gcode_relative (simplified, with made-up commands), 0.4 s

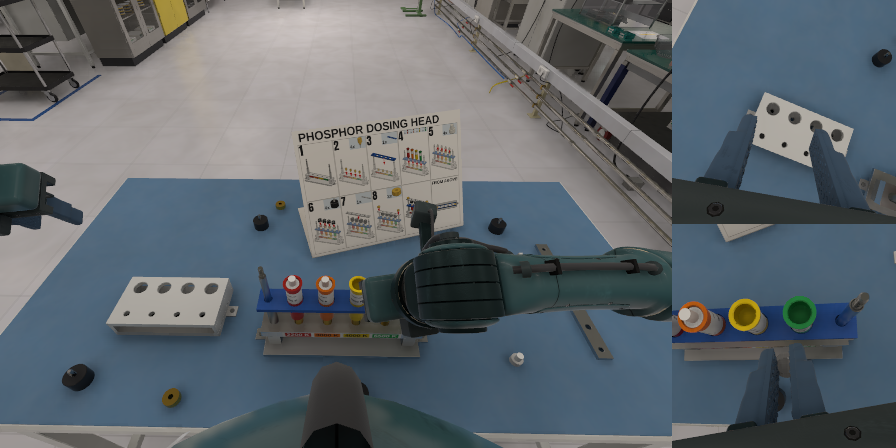R 360 -78 218, 50 8 -86, 17 -99 0, 11. L 433 400 304, 51 8 -86, 17 -99 0, 45. Base. Head 0 45. Camera 111 0 611, 71 0 -70, 0 -100 0

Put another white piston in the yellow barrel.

T1 G91 G1 X38.6 Y32.8 Z2.4 A0.1 B0.2 C3.3 S0.0
